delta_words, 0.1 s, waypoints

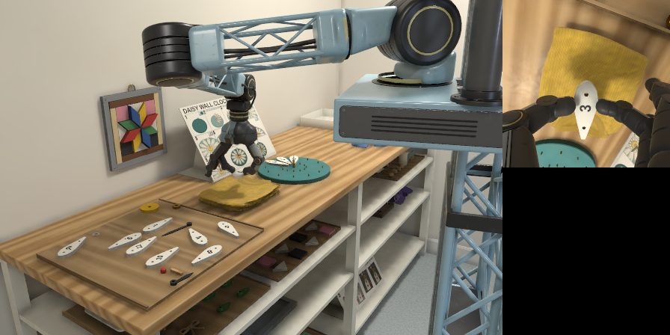R -55 483 1391, -4 100 1, -93 -4 37, 27, tips 0 -27 158, 30 95 176, 0 23 160, -30 106 172. Base. Camera 583, -1 32 95, 100 3 0

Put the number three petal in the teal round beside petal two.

R right 35 away 46 cw 30 close 14t500510495i500500500m500486494r500500500
